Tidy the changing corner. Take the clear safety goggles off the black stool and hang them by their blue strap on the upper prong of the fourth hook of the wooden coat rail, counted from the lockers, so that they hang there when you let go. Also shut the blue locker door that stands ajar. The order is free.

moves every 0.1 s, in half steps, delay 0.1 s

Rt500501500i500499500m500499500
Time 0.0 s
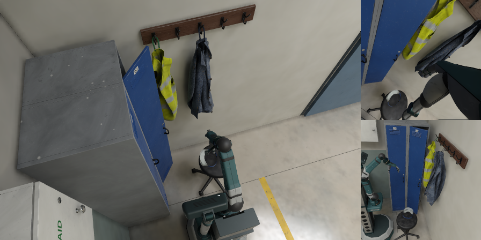C559 R524826400499600500473500596096t515488623i521606624m504606625e552843319

R494504508501500502500t500512501i500488501m500488500
R483510520504500505500t500512501i500486501
R467520536505500509500t500514501i500487500m500488500
R453528550508502512500t500512500i500488500m500488500
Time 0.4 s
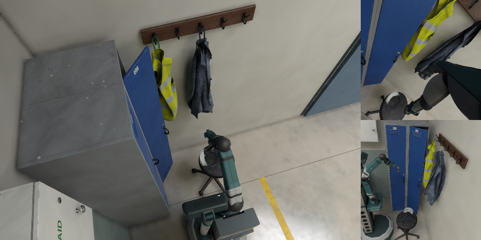C559 R522827403497600502474498596080t515499624i521593625m504595625e552843319

R441538560509504516500t500512500i500488500m500488500
R432546565511504519500t500512500i500488500m500488500
R427552565511504522500t500511500i500488500m500488500
R423556563512506527500t500510500i500488500m500488500
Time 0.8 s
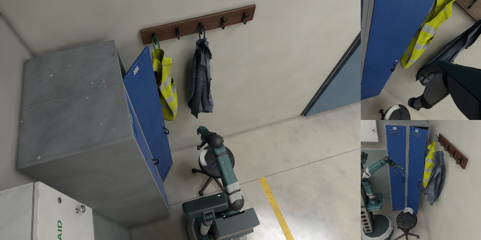C559 R510835416486599508476489597051t515514625i521578625m504581625e553842320

R421560559512508529500t500509500i500495500m500489500
R423564555510508531500t500508500i500495500m500495500
R424570549512508532500t500503500m500496500
R424574544511508535500i500499500m500499500
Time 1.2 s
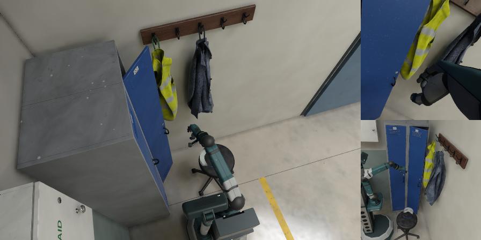C559 R493848429468593516485478596030t515524625i521569626m504569625e554842321

R426572542510508536500t500505499i500496499m500496499
R425568548507508536500t500502500i500499500m500499500
R423566555506506535500
R423564560506506535500i500502500
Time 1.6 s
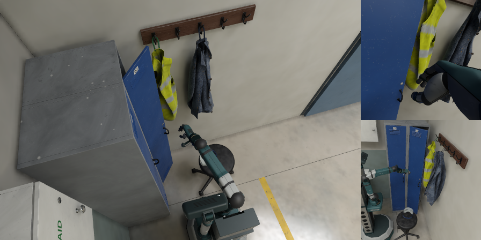C559 R477862439447582523496471595024t515527624i521566625m504567625e554842324

R423562560504506533500i500501500
R423560560504504533500
R424558559503504531500
R426556558503502531500
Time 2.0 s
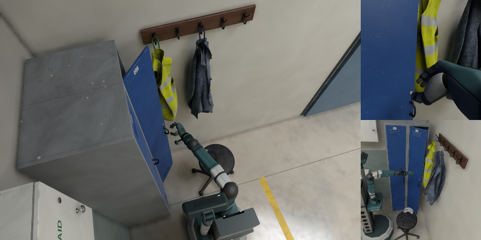C559 R461874452431567527506468595026t515526625i521567625m504567625e547841336

R432548553502502527500
R438540547503500521500
R441526539503498516500
R443512532502496509500
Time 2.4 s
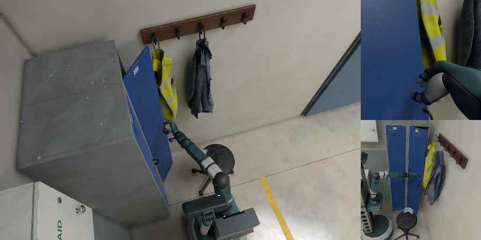C559 R446883463421554528512468594026t515526625i521567625m504567625e537843350

R447504527
R450500524501496502500
R447500521500496500500
R446500520500496500500
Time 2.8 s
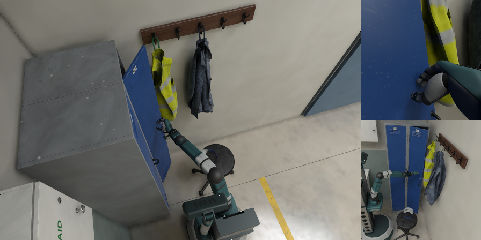C559 R435883468419552526510468594025t515526625i521567625m504567625e529846359

R446500517500496500500
R446500514501494502500
R447500508501494502500
R451500505
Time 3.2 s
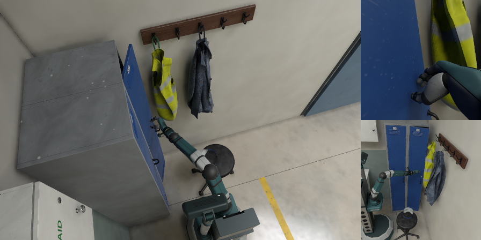C559 R424884471418552523506468595026t515526625i521567625m504567625e523850365

R460498502500496500500
R467500502500496500500
R480500501
hold
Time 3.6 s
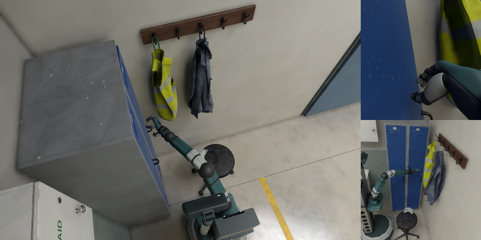C559 R416884472417553520503469595026t515526625i521567625m504567625e518853369

R500498500
hold
Rt500499500i500501500m500501500
R513500497t500487500i500513500m500513500
R532500491500502500500t500476500i500524500m500519501
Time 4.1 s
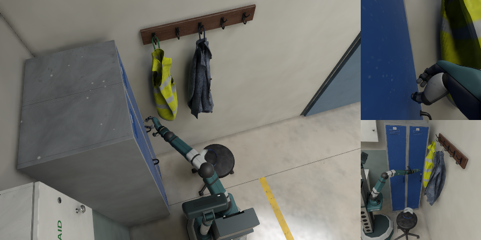C559 R415884472417552520503468595028t515526625i521568625m504568625e517854369

R557498483500504500500t500473500i500527500m500523501
R577498476500508500500m500519499
R596508477492510499500
R605522482482514497500
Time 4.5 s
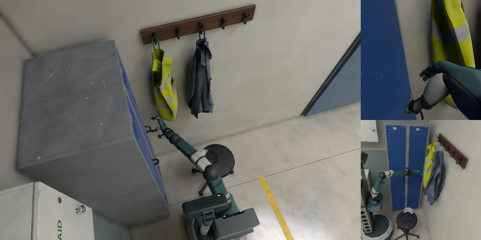C559 R428884468418552524507469595083t515498625i521597626m504594626e524849364

R609538489471518496500
R610550496463522497500
R606558502458524497500
R605562506454526495500
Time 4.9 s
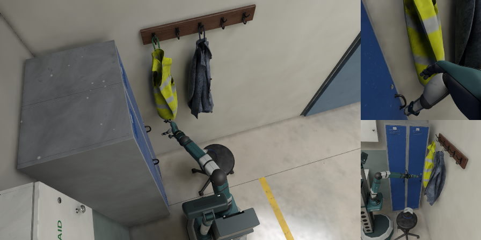C559 R451892466422558523520489597086t515496625i521597626m504597625e534844355

R603564507452530496500
R604566508452532496500
R604568511451534497500
R603570513451536497500
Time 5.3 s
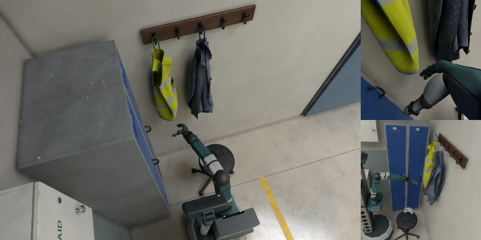C559 R471906466427566518540520589086t515496625i521597626m504597625e538843354

R603572513451538497500
R600572512451540497500
R598570514452542499500
R598570514453542498500
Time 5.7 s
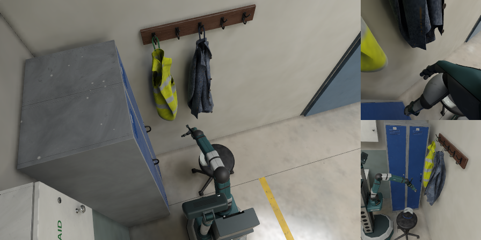C559 R489919468431571514560544567086t515496625i521597626m504597625e538845359

R597572512453542498500
R594572512455544496500
R591574512455544496500
R590576510455544496500
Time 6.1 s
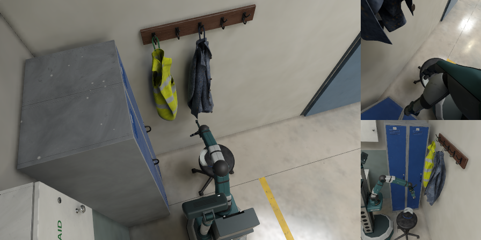C559 R510935470436576511576560524086t515496625i521597626m504597625e539849370

R584578510456544495500
R579578509455544494500
R573582509455542494500
R566586507454540492500
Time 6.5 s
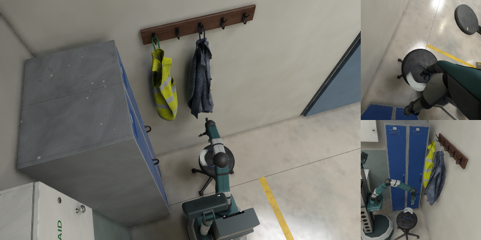C559 R528952471442581504579558479086t515496625i521597626m504597625e542858387

R549594503455538491500
R527604498456532488500
R502604493460524487500
R485594492467516489500
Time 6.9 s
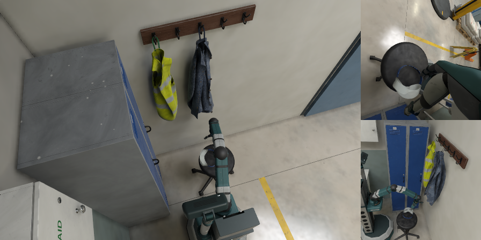C559 R537972471447584491572539443086t515496625i521597626m504597625e545877405

R478570493477508491500
R482550494485504495500
R490530498492502496500
R496514498496502498500
